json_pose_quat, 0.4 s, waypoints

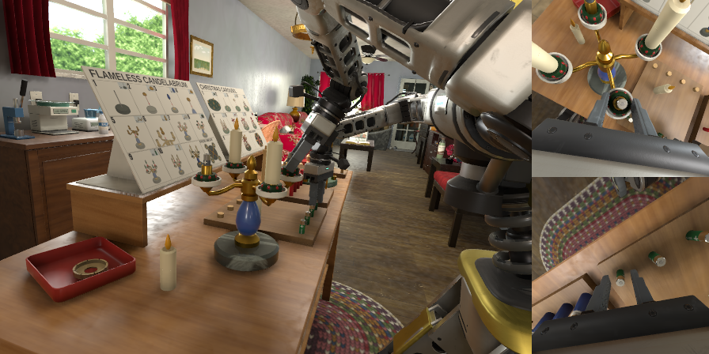R 357 -361 48, 0 0 -100, 26 97 0, 36. L 371 -88 208, 47 17 -87, 33 -94 0, 39. Base. Camera 186 566 340, 34 -91 -24, -93 -36 7
{"right": {"position": [0.357, -0.361, 0.048], "rotation": [0.001, -0.130, -0.992, 0.001], "gripper": 0.036}, "left": {"position": [0.371, -0.088, 0.208], "rotation": [0.044, -0.952, -0.164, -0.254], "gripper": 0.039}, "base": [0.000, 0.000, 0.000]}

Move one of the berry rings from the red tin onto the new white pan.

{"left": {"position": [0.371, -0.088, 0.201], "rotation": [0.044, -0.952, -0.163, -0.254], "gripper": 0.029}}
